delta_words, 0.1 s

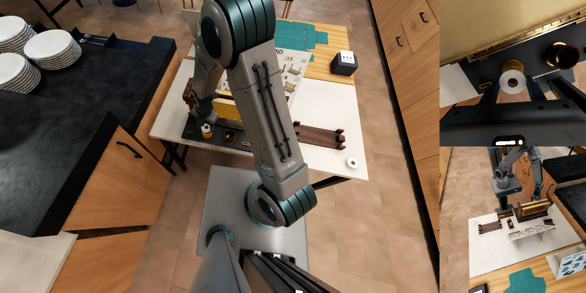R -65 697 418, 0 100 0, 88 0 -47, 52. Base. Head 8 66. Camera 1599, 0 91 41, 100 0 0

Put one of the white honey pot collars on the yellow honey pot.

R down 2 close 10 E499499
